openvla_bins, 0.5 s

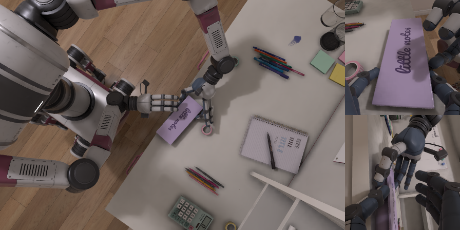R 7 -42 936, 100 3 -4, -3 -5 -100, 43, tips 0 -31 144, 23 30 147, 0 30 147, -23 30 147. L 72 -24 965, -47 73 49, -75 -63 22, 75, tips 0 48 145, 23 -101 131, 0 -45 146, -23 -99 132. Camera 983, 0 -9 -100

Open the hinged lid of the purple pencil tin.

131 130 128 128 128 128 87 128 128 128 128 128 128 128 128 128 128 128 128 128 128 128 128 128 128 109 128 101 122 128 136 135 128 167 114 128 137 135
